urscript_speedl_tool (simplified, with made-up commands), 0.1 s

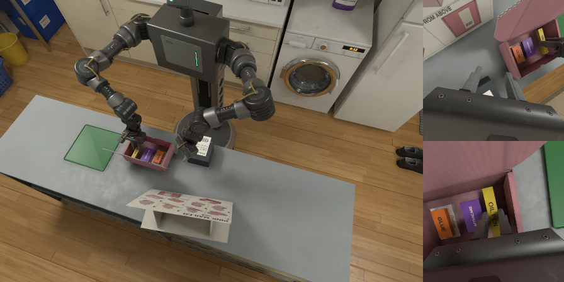R -430 1217 612, -10 95 -29, -95 0 32, 21. L -170 1097 514, -39 92 -9, -54 -15 82, 50. Base. Camera 1261, -2 88 47, 100 2 0

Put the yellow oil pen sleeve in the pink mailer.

right: speedl(in_tool([-0.019, -0.003, 0.056, 0.00, 0.00, 0.00]), a=5)
right: rq_move(219)
left: speedl(in_tool([0.000, 0.000, 0.000, 0.00, 0.00, 0.00]), a=5)
left: rq_move(139)
set_base([0.000, 0.000, 0.00])
